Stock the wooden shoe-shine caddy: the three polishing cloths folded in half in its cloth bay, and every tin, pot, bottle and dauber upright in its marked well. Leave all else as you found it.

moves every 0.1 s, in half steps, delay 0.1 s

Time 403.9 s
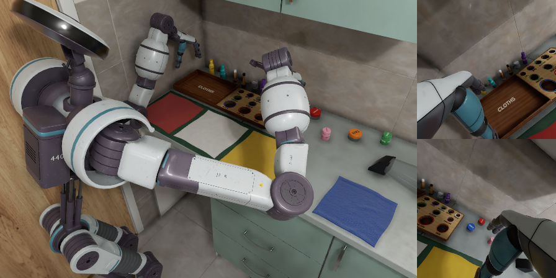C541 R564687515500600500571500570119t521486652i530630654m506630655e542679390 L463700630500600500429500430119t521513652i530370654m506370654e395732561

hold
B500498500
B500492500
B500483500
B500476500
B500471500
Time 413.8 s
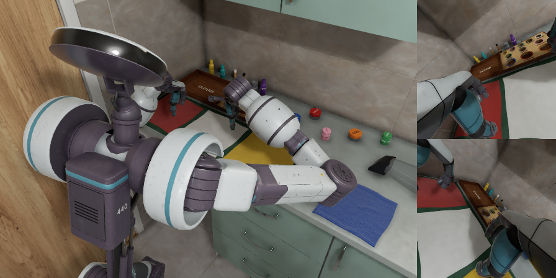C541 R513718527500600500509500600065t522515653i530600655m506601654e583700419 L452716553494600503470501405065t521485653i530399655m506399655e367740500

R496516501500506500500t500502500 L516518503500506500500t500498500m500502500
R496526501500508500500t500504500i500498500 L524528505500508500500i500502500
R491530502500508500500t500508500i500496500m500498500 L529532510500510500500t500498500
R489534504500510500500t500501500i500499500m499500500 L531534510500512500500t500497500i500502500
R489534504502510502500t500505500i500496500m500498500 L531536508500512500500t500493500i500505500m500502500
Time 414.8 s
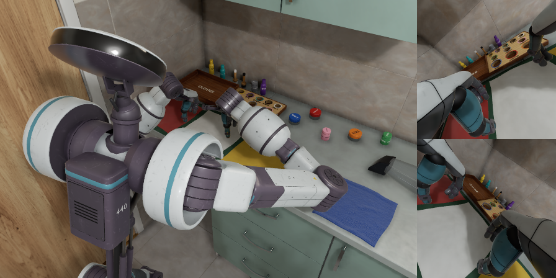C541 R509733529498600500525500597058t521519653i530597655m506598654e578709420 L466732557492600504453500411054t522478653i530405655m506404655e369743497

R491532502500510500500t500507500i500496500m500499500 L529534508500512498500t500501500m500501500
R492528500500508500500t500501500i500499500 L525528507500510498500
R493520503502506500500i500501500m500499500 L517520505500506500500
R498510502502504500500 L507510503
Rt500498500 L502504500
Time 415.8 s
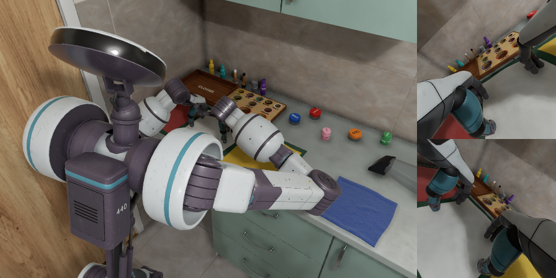C541 R507740530498600501532500595056t521520653i530596655m506596654e575712420 L472740559493600504446500416056t522480653i530404655m506404655e371744496

R500500500e496506501 Le547534458
L502500500502500500500e551534457
L500500500e553532457
Le555526458
Le552522461
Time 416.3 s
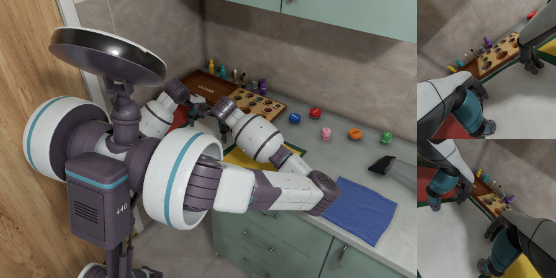C541 R507740530498600501532500595056t521520653i530596655m506596654e575713420 L472740559493600504446500416056t522480653i530404655m506404655e385753483

hold
hold
hold
hold
hold
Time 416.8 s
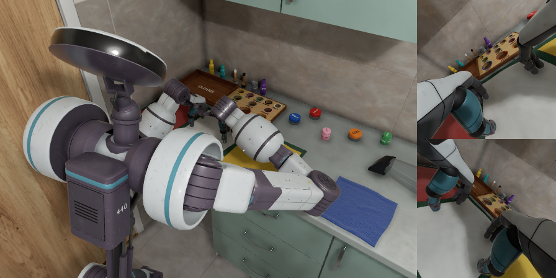C541 R507740530498600501532500595056t521520653i530596655m506596654e575713420 L472740559493600505446500416056t522480653i530404655m506404655e389755481

hold
R500504500 L500504500
R500506500498500500500 L500506500e485496505
R500510500 L502510500498502498500e473494511
R500510500 L502510502e473494511
R500514498498502502500 L500514500e484500501
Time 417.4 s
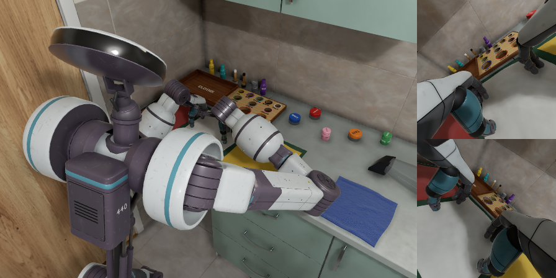C541 R507742530498600500532501595056t521520653i530596655m506596654e575714420 L473742559493600504445500416056t522480653i530404655m506404655e385754482

R502510498 L502510500500500498500e491502494
R502510500 L502510498
R502512500 L502510498498500498500
R500510500498500500500 L500510500498502498500
R500508498 L500510500
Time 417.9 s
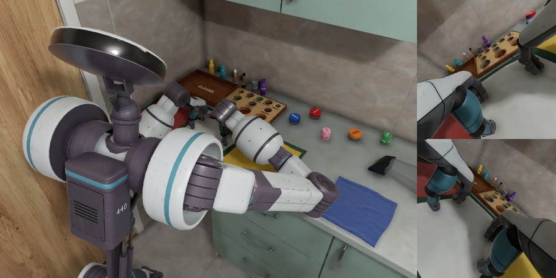C541 R507744529498600499533502594056t521520653i530596655m506596654e574714419 L473744559495600504445500416056t522480653i530404655m506404655e384754481

hold
R500508498
hold
hold
R500508498504500499500m500499501
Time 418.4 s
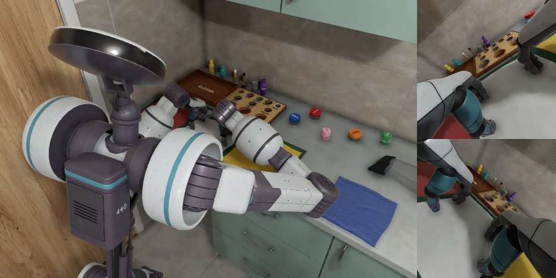C541 R507745529498600499533501594056t521520653i530596655m506596654e574714419 L473745559495600504445501417056t521480653i530404655m506404655e383755480

R500506498509500498500 L502504502498500498500i501501500
R500506498507500497500 Lt500499500
R500506500
hold
Rt500503500i500496500m500497499 Lt500496500i500504500m500503500
Rt500504500i500497500 Lt501492499
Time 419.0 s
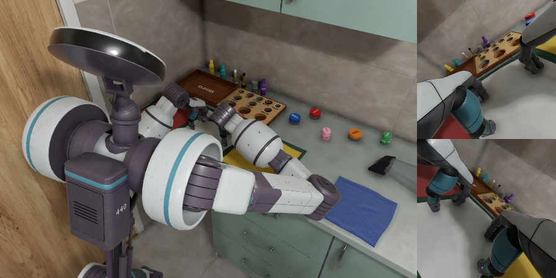C541 R507744529499600504533497594055t521520653i530596655m506595655e575715417 L473745559496600503445501417056t521480653i530404655m506404655e383755480

Rt501516498i500490498m500494498 Lt502478496i499514498m500507498
Rt500502500i500499500m500499500 Lt503465492i499522495m500511497
Rt500508499i500496499m500498500 L500504500t502473493m500511497
Rt500498501i500504501m500502501 Lt499516504i500491502m500496502
Lt498526506
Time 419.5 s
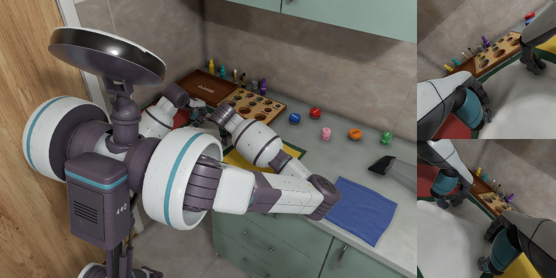C541 R507745529499600503533497594046t522525653i530590654m506591654e575715417 L473746558496600503445501417009t523450647i529425651m506416652e383755480

hold
Lt499513501i501492501
R500508500t499499500 Lt500510501i501493501
R500502502500500500500t499498500 L502502502
Li500494501
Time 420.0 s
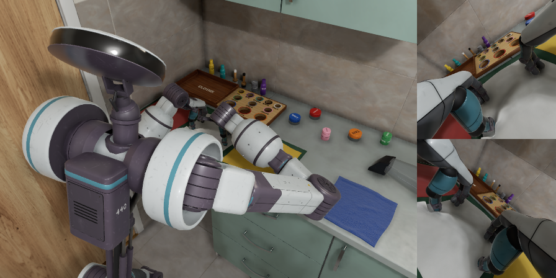C541 R507744529499600504533497594048t522524653i530592655m506592654e575715417 L473745558497600503445501417046t521475653i530411654m506408655e383755480

Lt500504500i500494500
L500502500i500493500
hold
hold
Lt500500501i500501500
